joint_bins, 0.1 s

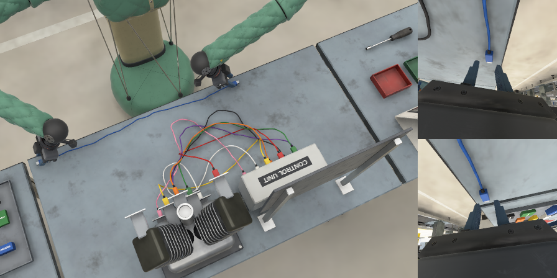R joints 107 76 -124 119 -120 97 -45, 610 -588 924, 0 -57 -82, 100 -1 0, 30. L joints 101 40 -118 128 74 -102 164, 600 222 929, 13 56 -82, -97 24 0, 36. Torso joints 676. Base. Camera 1294 -197 2401, -31 15 -94, 41 91 1

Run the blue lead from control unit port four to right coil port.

128 128 128 128 128 128 128 70 128 128 128 128 128 128 128 83 128 128 128 128
